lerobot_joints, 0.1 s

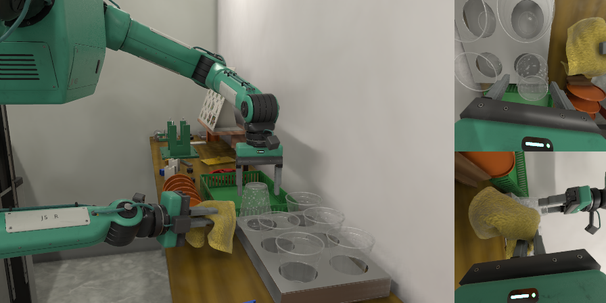R joints -29 11 -27 112 -62 -2 148, 395 -42 113, 87 46 -17, 14 8 99, 12. L joints 67 24 -95 97 67 -78 164, 521 47 139, 1 0 -100, -100 3 -1, 84. Torso joints 817. Base. Camera 347 -817 452, 11 97 -23, 99 -11 0
{"right_j1.pos": -28.9, "right_j2.pos": 10.8, "right_j3.pos": -26.9, "right_j4.pos": 111.9, "right_j5.pos": -62.0, "right_j6.pos": -1.6, "right_j7.pos": 147.7, "right_grip.pos": 11, "left_j1.pos": 67.1, "left_j2.pos": 23.8, "left_j3.pos": -95.4, "left_j4.pos": 96.7, "left_j5.pos": 66.6, "left_j6.pos": -78.3, "left_j7.pos": 164.4, "left_grip.pos": 76, "t1.pos": 817.4, "forward.pos": 0.0, "left.pos": 0.0, "turn_left.pos": 0.0}

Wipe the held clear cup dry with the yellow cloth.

{"right_j1.pos": -28.9, "right_j2.pos": 10.9, "right_j3.pos": -27.1, "right_j4.pos": 111.9, "right_j5.pos": -61.8, "right_j6.pos": -2.0, "right_j7.pos": 147.9, "right_grip.pos": 7, "left_j1.pos": 67.0, "left_j2.pos": 24.4, "left_j3.pos": -95.4, "left_j4.pos": 97.8, "left_j5.pos": 66.4, "left_j6.pos": -78.5, "left_j7.pos": 164.9, "left_grip.pos": 73, "t1.pos": 817.4, "forward.pos": 0.1, "left.pos": 0.1, "turn_left.pos": 0.0}
